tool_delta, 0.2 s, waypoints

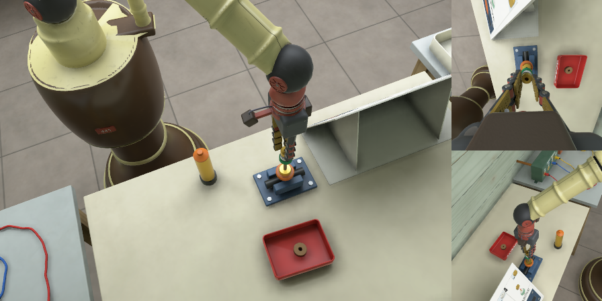R 51 807 455, 0 100 -1, 31 -1 -95, 23. Camera 995, -10 87 49, 99 11 0

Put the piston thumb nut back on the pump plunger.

R501500501500500551494
